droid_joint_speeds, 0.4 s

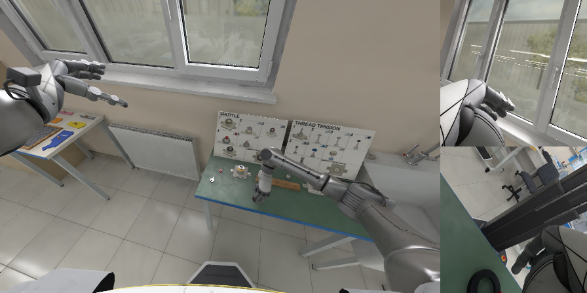R joints 39 37 -54 87 94 -96 -134, 492 -167 825, -1 32 -95, -100 5 2, 32, tips 13 17 134, 16 84 136, 7 47 80, -11 43 71. L joints -57 105 84 144 -140 60 -44, 495 306 1395, 77 -44 -47, -63 -66 -41, 104, tips 9 10 133, 25 -112 135, 6 -113 135, -11 -113 131. Torso joints 856. Base. Camera 135 5 1556, 69 4 -72, 5 -100 0

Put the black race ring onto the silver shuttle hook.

[0.00, -0.10, -0.05, -0.15, -0.07, 0.04, -0.10, 0.77, 0.003, 0.006, 0.003, 0.000, -0.016, 0.000, 0.000, 0.000, 0.000, 0.000, 0.000, 0.000, 0.00, 0.00, 0.00, 0.00, 0.00, 0.00, 0.00, 0.00, 0.000, 0.000, 0.000, 0.000, 0.000, 0.000, 0.000, 0.000, 0.000, 0.000, 0.000, 0.000, 0.000, 0.000, 0.000, 0.000]
